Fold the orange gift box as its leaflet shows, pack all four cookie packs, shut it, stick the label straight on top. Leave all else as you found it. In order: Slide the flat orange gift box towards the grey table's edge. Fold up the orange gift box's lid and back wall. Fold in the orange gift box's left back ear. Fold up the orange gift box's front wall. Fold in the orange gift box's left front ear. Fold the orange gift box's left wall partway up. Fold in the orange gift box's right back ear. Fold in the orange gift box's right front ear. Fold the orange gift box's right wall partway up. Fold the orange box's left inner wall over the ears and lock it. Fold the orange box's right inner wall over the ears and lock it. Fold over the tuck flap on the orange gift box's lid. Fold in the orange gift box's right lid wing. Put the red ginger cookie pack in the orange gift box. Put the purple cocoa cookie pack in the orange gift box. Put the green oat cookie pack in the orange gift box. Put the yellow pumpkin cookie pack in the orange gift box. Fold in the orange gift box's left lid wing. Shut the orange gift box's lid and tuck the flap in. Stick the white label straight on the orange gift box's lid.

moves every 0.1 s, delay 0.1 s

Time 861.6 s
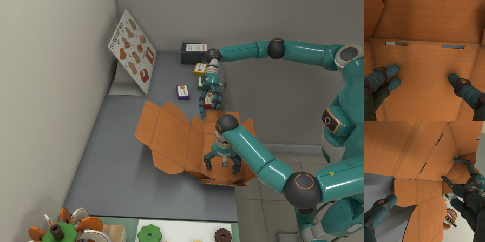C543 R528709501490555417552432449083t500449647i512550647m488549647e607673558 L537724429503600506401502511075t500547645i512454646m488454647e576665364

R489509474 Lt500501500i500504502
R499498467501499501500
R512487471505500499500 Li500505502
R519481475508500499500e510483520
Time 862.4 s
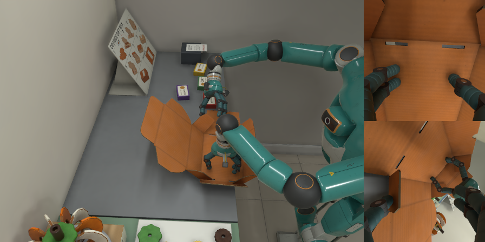C543 R531705481491558419559438448096t500442645i512555647m488555647e605672556 L537724429503600506401502511075t500547645i512454646m488454647e576665364

R486512464509499499500t500503500
R485515474507499499500
R490510487 Li500505502
R496504497501500500500
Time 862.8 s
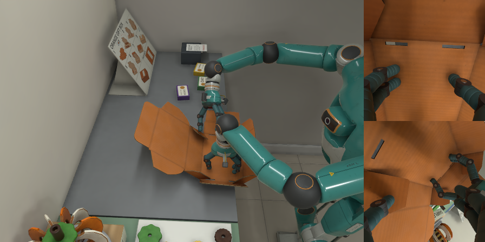C543 R527708466493569428558444441094t500444645i512555647m488556647e595669545 L537724429503600506401502511075t500547645i512454646m488454647e576665364

hold
hold
Rt500499501
hold
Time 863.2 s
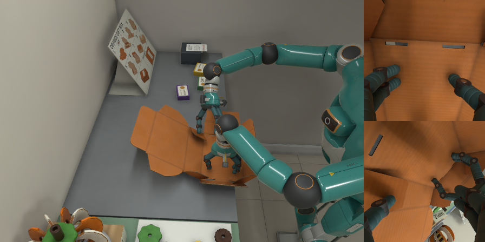C543 R526708465492569428558445441093t500445645i512555647m488556647e595669544 L537724429503600506401502511075t500547645i512454646m488454647e576665364

hold
Rt500499500 Lt500500501
R498502500 Li500506502
R497503501t500498499
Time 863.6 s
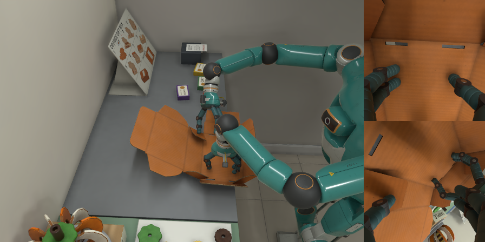C543 R526708465492569428558445441094t500445646i512555647m488556647e595669544 L537724429503600506401502511075t500547645i512454646m488454647e576665364

R497503501
Re500497500
hold
hold
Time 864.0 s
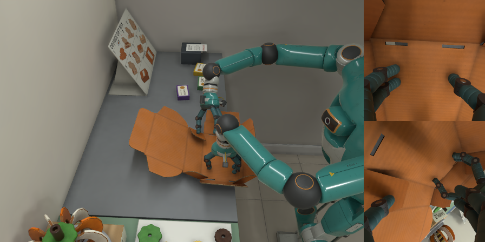C543 R526709466493569428558445441095t500444645i512555647m488556647e595669544 L537724429502600506401501511075t500547646i512454646m488454647e576665364

Rt500499500
R500499504
R506488521500501499500
R513478537499503497500 Lt500500499
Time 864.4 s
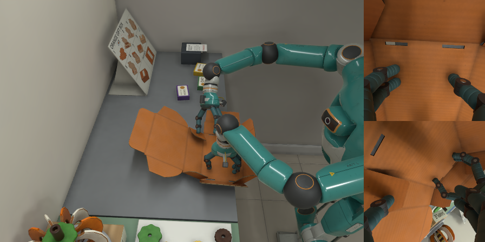C543 R526709466492569428558445441095t500443645i512555647m488556647e595668544 L537724429502600506401501511075t500547646i512454646m488454647e576665364

R517480539496512489500
R519488533492520481500t500501500e528490534 Li500507502
R520494529490526476500
R521497527490529473500
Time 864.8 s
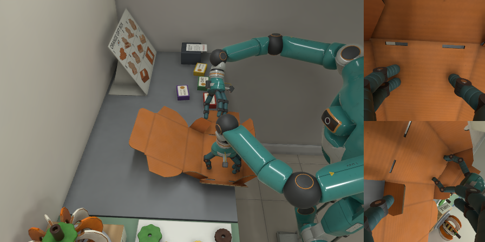C543 R533700481490566426538434436096t500443645i512555647m488556647e605664558 L537724429503600506401502511076t500547645i512454646m488454647e576665364

R522502524490530472500
R524508521490529472500 Lt500500501
R528514518491530471500
R530518516492530471500e535482519
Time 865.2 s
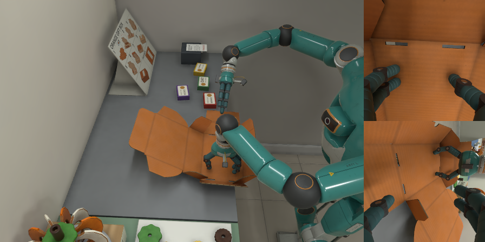C543 R544701491481561423480421443095t500443645i512555647m488556647e620660571 L537724429503600506401502512076t500547645i512454646m488454647e576666364

R532521517492529472500e534480516
R531522514492526475500e531482513
R529524500494519482500
R521520484497509491500 Lt500499500
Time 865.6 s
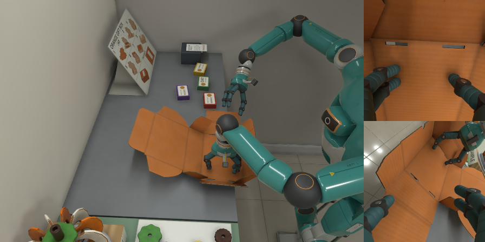C543 R558709498472561425431434472095t500443645i512555647m488556647e635652578 L537724429503600506401502511075t500547646i512454647m488454647e576665364

R506509473499503496500
R492497471
R479486478
R471481484
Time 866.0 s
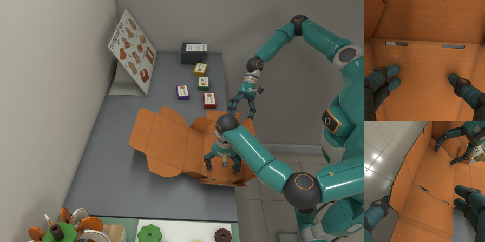C543 R562713489471561426423439480095t500443645i512555647m488556647e632653577 L537724429503600506401502511075t500547645i512454647m488454647e576665364

R472481480500497500500
R478485471500493500500
R488493465500486500500e466510479
R498500462500482500500
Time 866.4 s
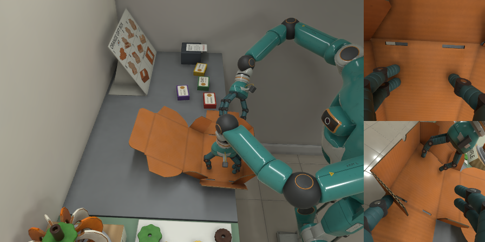C543 R552705479475561425424439476096t500442645i512555647m488556647e621655571 L537724429503600506401502511075t500547645i512454647m488454647e576665364

R507507463500480500500t500502501
R511511468500482500500t500503501
R507509481500489500500
R502504493 Li500507501
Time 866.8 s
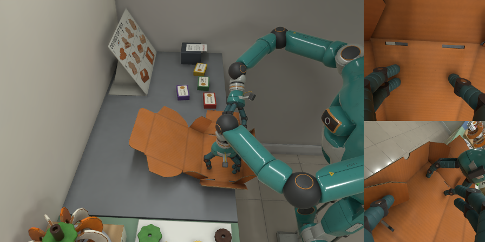C543 R554707464497561421434439456095t500443646i512555647m488556647e608661562 L537724429503600506401502511075t500547645i512454647m488454647e576665364

hold
Li500508501
Rt500499500
Rt500499499 Li500508502
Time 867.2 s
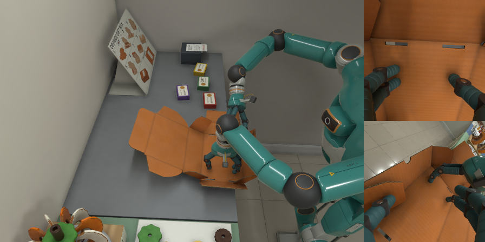C543 R555707462499561421436439454093t500445646i512555647m488556647e607662561 L537724429502600506401502511075t500547645i512454646m488454647e576665364

hold
hold
Rt500498500
Rt500498500
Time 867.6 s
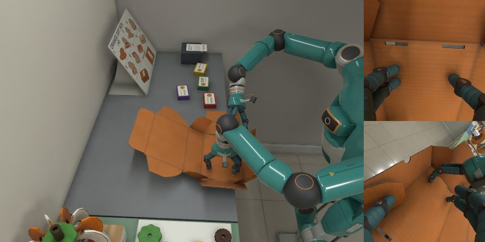C543 R555707462499561421435439454093t500445645i512555647m488556647e607662561 L537724429502600506401502511075t500547645i512454646m488454647e576665364

R495498508500501500500 Lt500498501
R488491526500506500500t500498500
R484487543500512500500e523485520
R488492553500516500500e533483526
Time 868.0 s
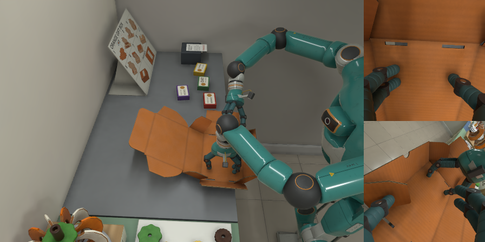C543 R552705469494561421433439458095t500443646i512555647m488556647e610661563 L536724429502600506401501511075t500546646i512454646m488454647e576665364

R494501556500516501500t500501500e537486526 Lt500499500i500509502
R499510558500514502500t500501500e540490524
R501513557501511502500e537492519
R502514557501510502500e535492515
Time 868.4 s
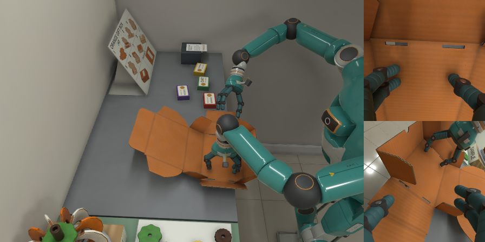C543 R551706494475561425427438473095t500443646i512555647m488556647e625655573 L537724429502600506401501511075t500547646i512454646m488454647e576666364

R503517555501510502500e531494512
R501522549501509503500e525499509 Li500509502
R500529537501506502500e515507505
R496533518e501515500
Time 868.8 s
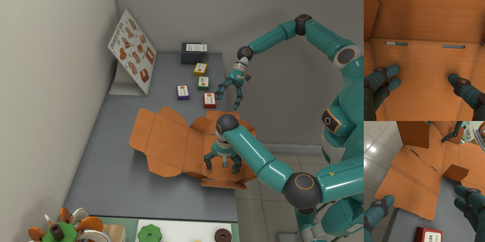C543 R552714516463561430426435482095t500443646i512555647m488556647e639653579 L537724429502600506401502511075t500547646i512454646m488454647e576665364

R495528497
R495514483
R496494479 Lt500499500
R497478484
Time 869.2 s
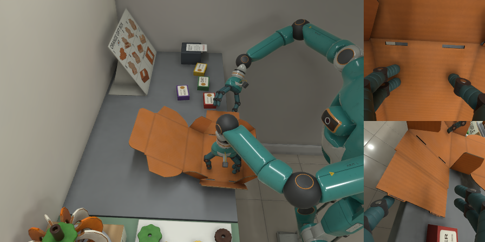C543 R550722514462561430426435483095t500443646i512555647m488556647e637658578 L537724429502600506401502511075t500547646i512454647m488454647e576665364

R497467490
R496460488
R495455482
R495456474
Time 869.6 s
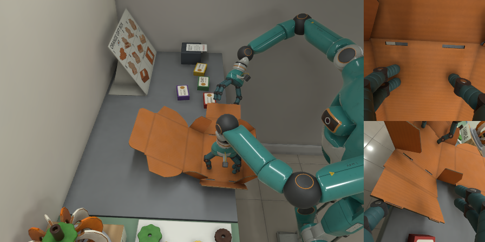C543 R549707509462561431426435483095t500443645i512555647m488556647e637652578 L537724429503600506401502511075t500547646i512454647m488454647e576665364

R495460467e487482494
R495467459
R494475453
R494484450 Lt500498499
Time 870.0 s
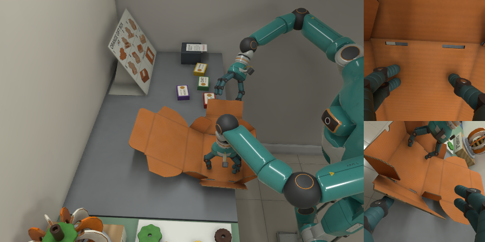C543 R548690493462561431426435483095t500443645i512555647m488556647e632644576 L537724429503600506401502512075t500547646i512454647m488454647e576665364

R493495449 Li500509501
R493508449
R495515457
R497510476e483502489 Lt500498501i500509502
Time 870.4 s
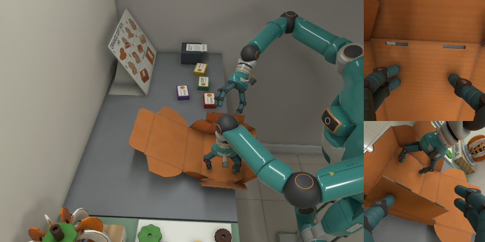C543 R545690472462561431426435483094t500444646i512555647m488556647e618645569 L537724429503600506401502512075t500547645i512455646m488454647e576665364

Re496498497
R498501501
hold
hold
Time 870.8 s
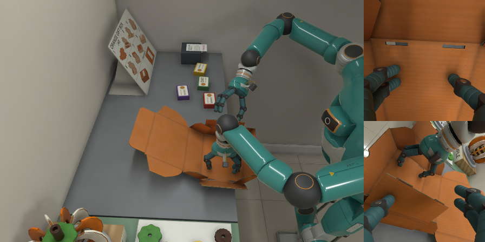C543 R545691468462561431426435483095t500444646i512555647m488556647e613645566 L537724429503600506401502512075t500546645i512454646m488454647e576665364

R501494521t500508500i500493500m500493500
R505487543t500512500i500489500m500489500
R507493555i500489500m500489500 L500514499t500499501
R507506556t500507500i500489500m500489500
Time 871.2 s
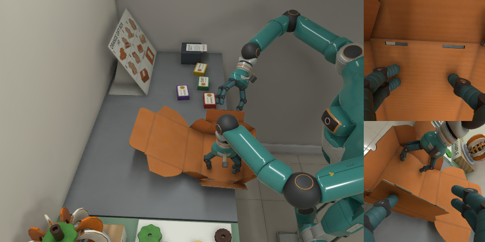C543 R547687480462561431426435483080t500451646i512548647m488549647e620644570 L537724429503600506401502512075t500546645i512454646m488454647e576665364

R505516554t500504500i500489500m500488500 Lt500499500
R504519552t500504500i500488500m500488500e529498511
R502505541502498500500t500506500i500490500m500489500
R498488525506494500500t500509500i500495500m500495500
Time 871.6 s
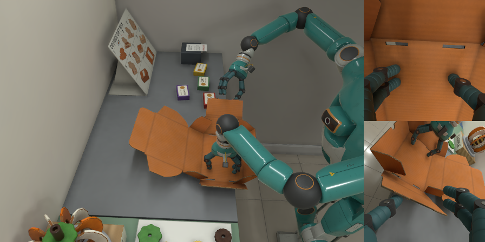C543 R550693503462561431426435483062t500457646i512536647m488536647e635644577 L537724429503600506401502512075t500546646i512454646m488454647e576665364

R487488499514485501500t500503499i500497499m500497499 Lt500499500
R476496476522477502500t500514498i500489498m500489498
R469501468526474502500t500505500i500498500m500498500 Lt500499500
R467500469527473503500
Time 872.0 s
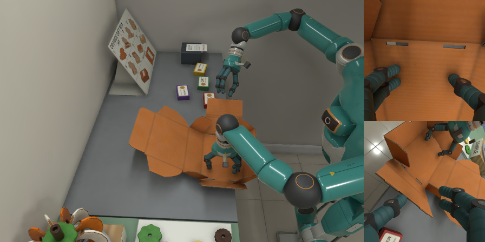C543 R544689501477576439436441451044t500467645i512528646m488528646e626644574 L537724429503600506401502512075t500546645i512455646m488454647e576665364

R467499472527473503500t500499501m500504501
R467499475527473503500e444487443
R467500478526474503500e453484439 Li500508502
R467501480524476503500i500501500 Lt500500501
